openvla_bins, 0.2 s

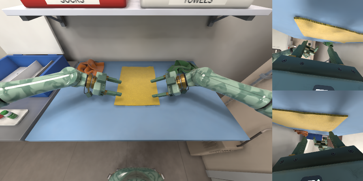R 95 -12 486, -85 21 48, 3 93 -36, 75. L -91 -15 483, 88 20 44, -11 -81 58, 73. Base. Head 0 50. Camera 1229, 0 -64 -77

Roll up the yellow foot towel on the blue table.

126 139 123 85 124 148 178 130 140 124 121 133 125 169 128 128 128 128 128
